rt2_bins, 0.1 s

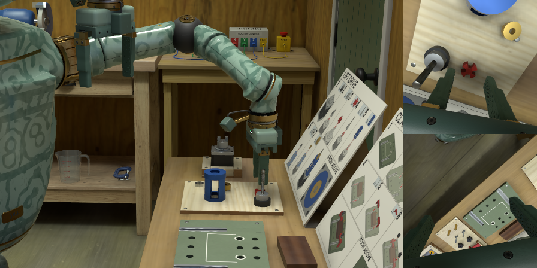R 412 16 338, 0 0 -100, 0 100 0, 110. L 537 399 57, 0 2 -100, -64 77 1, 43. Base. Camera 1180 -915 565, -50 82 -27, 85 52 1

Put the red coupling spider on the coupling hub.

0 128 128 128 128 128 128 0 128 128 122 127 128 128 162 128 128 128
